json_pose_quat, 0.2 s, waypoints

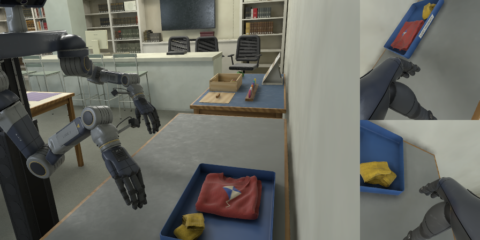R 541 -211 153, 0 -1 -100, 88 -48 1, 96, tips 15 -10 124, 21 100 126, 4 104 125, -12 104 121, -28 103 103. L 351 277 155, 0 -1 -100, -84 54 0, 96, tips 15 10 124, 21 -104 125, 4 -104 126, -13 -105 122, -28 -103 103. Base. Camera 912 -809 599, -32 89 -32, 95 32 -5
{"right": {"position": [0.541, -0.211, 0.153], "rotation": [0.004, 0.860, 0.510, -0.001], "gripper": 0.096, "thumb": [0.015, -0.010, 0.124], "index": [0.021, 0.100, 0.126], "middle": [0.004, 0.104, 0.125], "ring": [-0.012, 0.104, 0.121], "little": [-0.028, 0.103, 0.103]}, "left": {"position": [0.351, 0.277, 0.155], "rotation": [0.001, 0.482, -0.876, 0.003], "gripper": 0.096, "thumb": [0.015, 0.010, 0.124], "index": [0.021, -0.104, 0.125], "middle": [0.004, -0.104, 0.126], "ring": [-0.013, -0.105, 0.122], "little": [-0.028, -0.103, 0.103]}, "base": [0.000, 0.000, 0.000]}

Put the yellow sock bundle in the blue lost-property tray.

{"right": {"position": [0.513, -0.213, 0.156], "rotation": [0.005, 0.835, 0.550, -0.001], "thumb": [0.015, -0.010, 0.123], "index": [0.021, 0.104, 0.125], "middle": [0.004, 0.105, 0.125], "ring": [-0.012, 0.105, 0.121]}, "left": {"position": [0.348, 0.277, 0.157], "rotation": [0.002, 0.489, -0.872, 0.003]}}
